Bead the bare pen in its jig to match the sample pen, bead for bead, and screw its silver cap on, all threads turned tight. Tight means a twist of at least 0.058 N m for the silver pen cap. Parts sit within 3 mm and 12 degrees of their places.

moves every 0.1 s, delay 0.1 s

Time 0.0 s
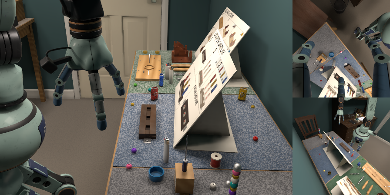C528 R476575382500600500465500594142t500418647i571541647m429541647e422477440

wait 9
R500500501t500501500i499500500m501500500
R503503505500502500500t500512500i490494500m510494500
R505506510500504500500
R506508513500504500500t500511500i491495500m509495500
R507508515500505500500t500507499i491495499m509495499
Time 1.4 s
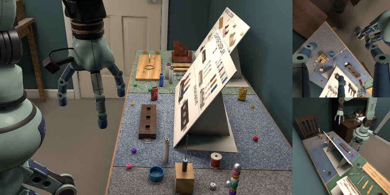C528 R477576384500600500468500595129t500428647i563536647m437536647e422477441

R508508515500506500500t500506500i491495500m509495500
R508509515500507500500t500505500i491495500m509495500
R507509514500507500500t500506500i490494500m510494500
R507508514500507500500t500507500i490494500m510494500
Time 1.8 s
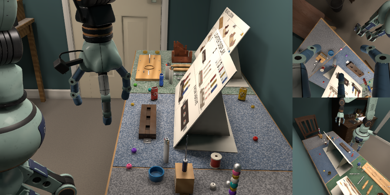C528 R480580391499600500476500597108t500436647i553531647m447531647e423477443

R508508515501507500500t500508500i490494500m510494500
R508509515501508499500t500508500i490494498m510494498
R508509514500508499500t500508500i490494494m510494494
R507508514500508500500t500508500i490494491m510494491
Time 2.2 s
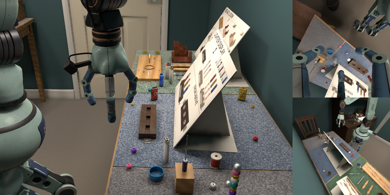C528 R484584397500600500487500599085t500444647i542524647m458524647e425477444

R507509514500509500500t500508500i488493488m512493488
R507510514500509500500t500511495i490494491m510494491
R507510514500508500500t500512491i490495494m510495494
R507511514501508500500t500512489i492495498m508495498
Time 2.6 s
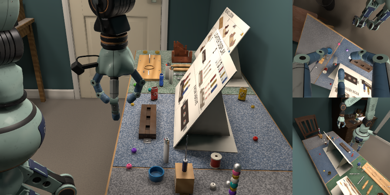C528 R486588403499600500501500600056t500455646i527516635m473516635e426478444

R506511513501509499500t500513490i495497499m505497499
R506512512500509499500i496497500m504497500
R506513511500509500500t500507497i496498500m504498500
R506514512500509500500t500505499
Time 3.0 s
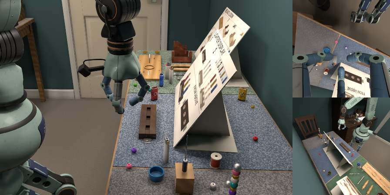C528 R489593409500600500514500599034t500471634i520511632m480511633e429479445

R506514510500508500500t500505500
R505514510500508500500t500505500
R505515509500508500500t500503499i499499499m501499499
R504515508500508500500t500504498i495497497m505497497
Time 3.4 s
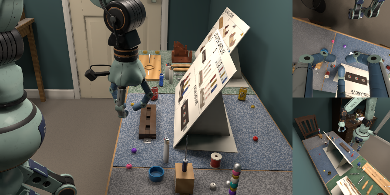C528 R492599414499600500526500596026t500477633i517510633m483510633e433481445

R503516507500508499500t500501499i498499499m502499499
R503517506501507499500t500503499i495497498m505497498
R503518506501507500500t500501501i503502502m497502502
R503517505500507500500
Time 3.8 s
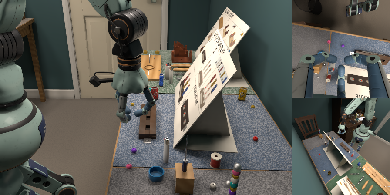C528 R493606417500600500538500593019t500480631i514508631m486508631e437483444

R502518504500506500500
R501518503500506500500
R501518502500506500500
R501517501500504499500
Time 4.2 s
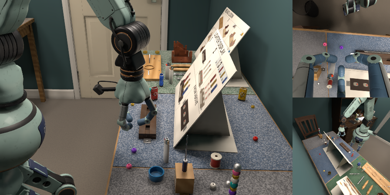C528 R494614419499600500547500588023t500481632i517510633m483510633e442486443

R500515500500502499500
R500511500500501500500
R500506500
hold
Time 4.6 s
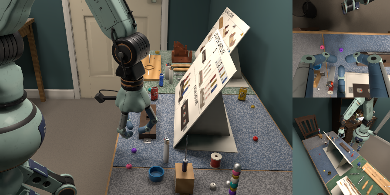C528 R494621419500600500550500586023t500481632i517510633m483510633e446489442

hold
R500500500
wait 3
R500506500
R500513500
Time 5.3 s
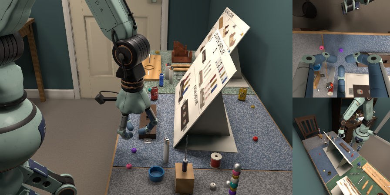C528 R494621419500600500550500586023t500481632i517510633m483510633e447489442

R500519500
R499523500
R500525500
R500523500
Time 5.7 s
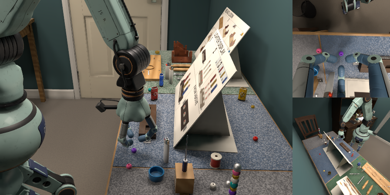C528 R494629419499600500550500586023t500481632i517510633m483510633e452493440

R500518500
R500514500
R500509500
R500506500
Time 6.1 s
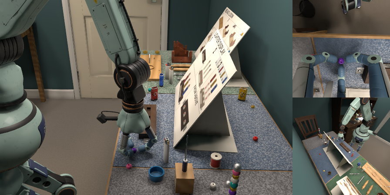C528 R494637419499600500550500586023t500481632i517510633m483510633e457498438

hold
hold
Rt500505501i496498501m504498501
hold
hold
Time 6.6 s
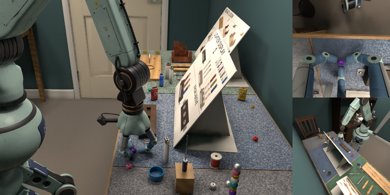C528 R494638419500600500550500586022t500481632i517510632m483510632e458499438

Rt500504500i496498500m504497500
Rt500504500i496497500m504497500
Rt500499500i500499500m500499500
Rt500500499i497498498m502499498
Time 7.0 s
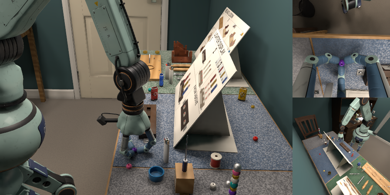C528 R494638419500600500550500586012t500487633i513507633m487507633e458499438

Rt500502498i496498497m504498497
hold
hold
R500496500
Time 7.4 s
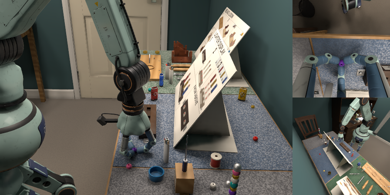C528 R494638419500600500550500586012t500487632i512507632m488507632e458499438

R500489500
R501476499
R503466497
R508458491
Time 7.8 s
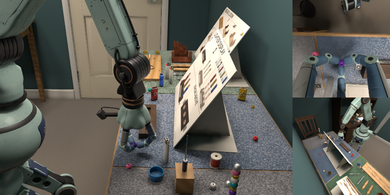C528 R495631419500600500550500586012t500487632i512507632m488507632e454496439

R514455485
R520456479
R525459475
R528463472
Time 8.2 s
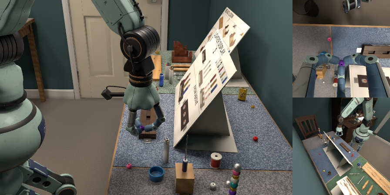C528 R502612412500600500551500586012t500487632i512507632m488507632e446489440

R529467471
R530470470
R531471468
R530474469
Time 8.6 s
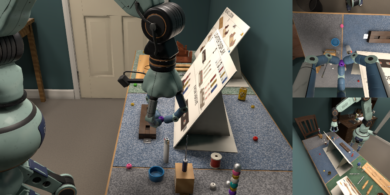C528 R515597399500600501550500586012t500487632i512507632m488507632e448491436

R528479471
R523488477
R517496483
R510504490
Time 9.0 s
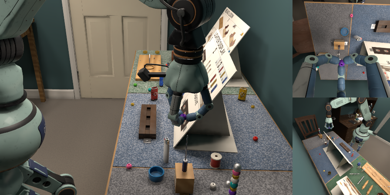C528 R526590388499600501550500586012t500487632i512507632m488507632e454498429

R504508496
R501506499
hold
hold
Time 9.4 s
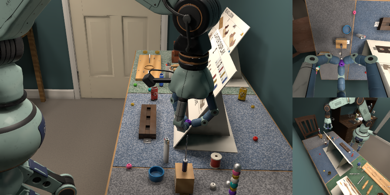C528 R528592386500600501550500586012t500487632i512507632m488507632e456501427

hold
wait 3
R500507500
R500514500
R500516500
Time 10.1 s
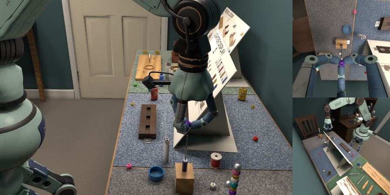C528 R528594386500600500550500586012t500487632i512507632m488507632e457502426

R500513500
R500510500
R500508500
R500512500
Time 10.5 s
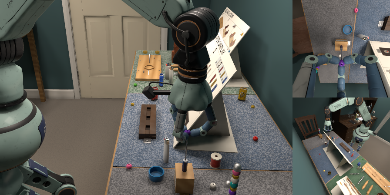C528 R528600386500600500550500586012t500487632i512507632m488507632e458504426

R500518500
R500525500
R500529500
R500528500
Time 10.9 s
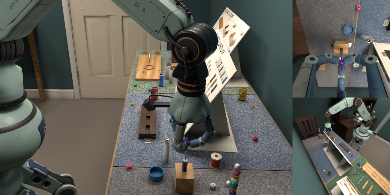C528 R528608386499600501550500586012t500487632i512507632m488507632e460506425

R500523500
R500515500
R500508500
R500504501
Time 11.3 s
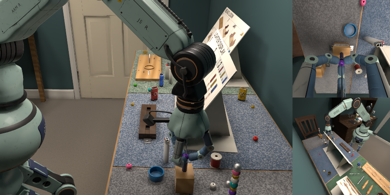C528 R528617386500600500550500586012t500487632i512507632m488507632e463510424

hold
R500500500
hold
hold
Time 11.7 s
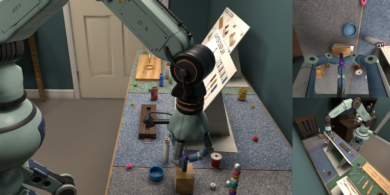C528 R528618386500600500550500586012t500487632i512507632m488507632e463511423

hold
Ri497498499m503498498
Rt500501500i499499500m501499500
Rt500499500i501501500m499501500
Rt500497500i503502500m497502500
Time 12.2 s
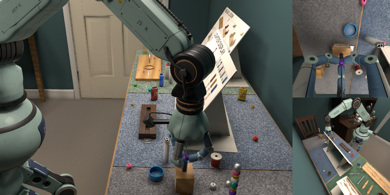C528 R528618386500600500550500586012t500487632i513507632m487507632e463511423

Rt500496500i504502500m497502500
hold
Rt500497500
Rm499501500
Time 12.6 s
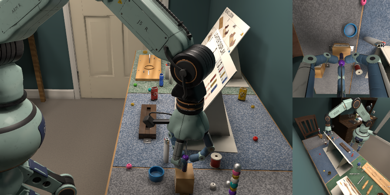C528 R528618386500600500550500586020t500483632i516509632m484509632e463511423

hold
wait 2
R500492500
R500483500
R500471500
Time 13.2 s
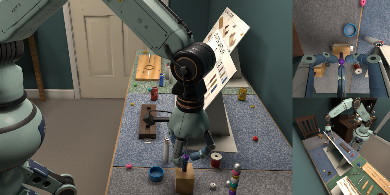C528 R528615386500600500550500586022t500481632i517509632m484510632e463510424

R500462500
R500460500
R499465501
R497474509
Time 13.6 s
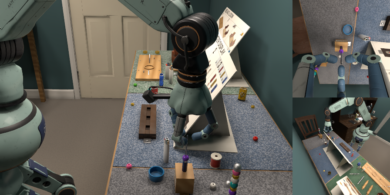C528 R528598386500600500550500586022t500481632i517509632m484510632e458503426

R493484519
R488494533
R485502544
R484507548
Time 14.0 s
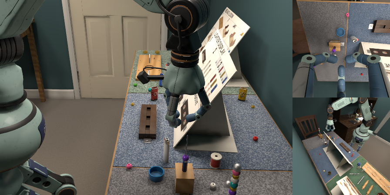C528 R523594399500600500550500586022t500481632i517509632m484510632e452495434

R483510550
R482512550
R482513549
R483513549
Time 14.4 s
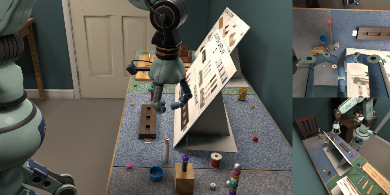C528 R516599418500600500550500586022t500481632i517509632m484510632e448490442

R483513549
R483512549
R482512550
R483512549
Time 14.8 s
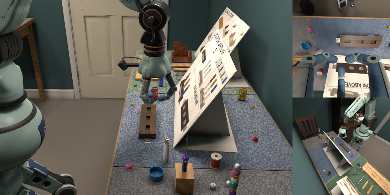C528 R508604440500600500550500586022t500481632i517509632m484510632e443486451

R483513548
R482513549
R482513549
R483513550
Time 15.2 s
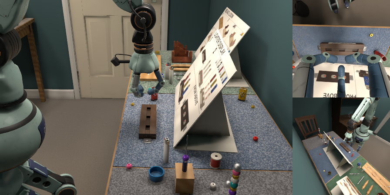C528 R500610461500600499550501586022t500481632i517509632m484510632e440485458

R483514549
R484516547
R485519543
R488521533
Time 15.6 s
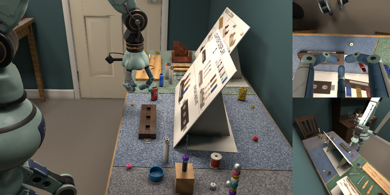C528 R493617482500600499550501586022t500481632i517509632m484510632e440486466

R491521524
R496517512
R499512504
R500506501
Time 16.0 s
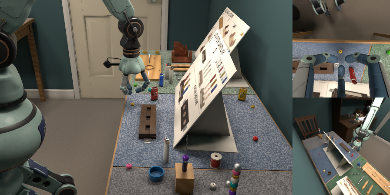C528 R490625491500600500550500586022t500481632i517509632m484510632e444490472

R500502500
hold
hold
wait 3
R500507499
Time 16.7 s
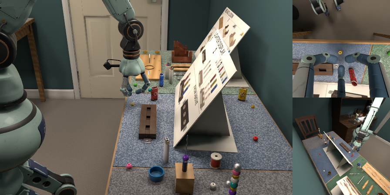C528 R490626491500600500550500586022t500481632i517509632m484510632e445490473

R500514499
R500520498
R500523498
R499520498
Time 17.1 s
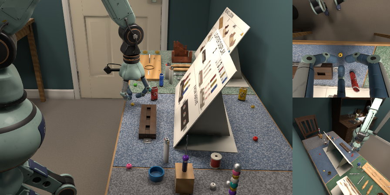C528 R490631490500600500550500586022t500481632i517509632m484510632e449493474

R499515499
R500510500
R500506500
R500503500
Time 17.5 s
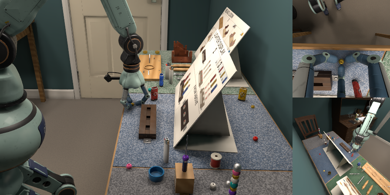C528 R489638490500600500550500586022t500481632i517509632m484510632e453498475

Rt500499501i500501501
Rm499500501
hold
Rt500504501i496498501m503498501
hold
Rt500504500i496498500m504498500
Rt500504500i496498500m504498500
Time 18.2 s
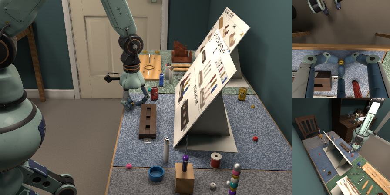C528 R489638490500600500550500586017t500484632i514508632m485509632e453498475

Rt500504500i496498500m504498500
Ri496498500m504498500
Rt500499500i499500500m500499500
Rt500501499i497498498m503498498
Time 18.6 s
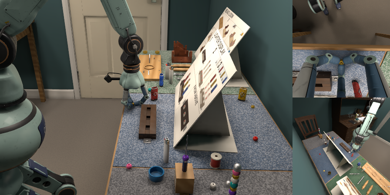C528 R489638490500600500550500586010t500487632i511506632m488507632e453498475

Rt500502498i496498497m504498497
hold
Rm504498498
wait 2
R500495500
R500488499
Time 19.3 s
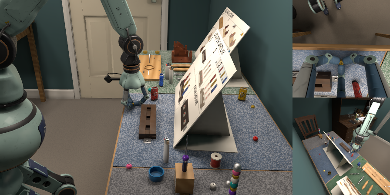C528 R489638490500600500550500586009t500487632i511506632m489506632e453498475

R502478493
R506470484
R511469471
R515471460
